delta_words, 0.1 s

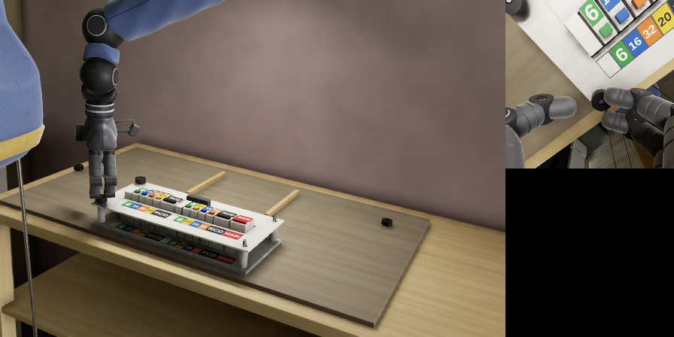R -301 513 1215, 0 100 0, 33 0 -94, 29, tips 0 -26 159, 15 25 160, -15 25 160. Base. Camera 598, 3 33 94, 100 -8 0

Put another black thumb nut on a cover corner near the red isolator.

R left 18 up 3 away 41 cw 15 open 1t500500500i500501500m500500500 B500500500
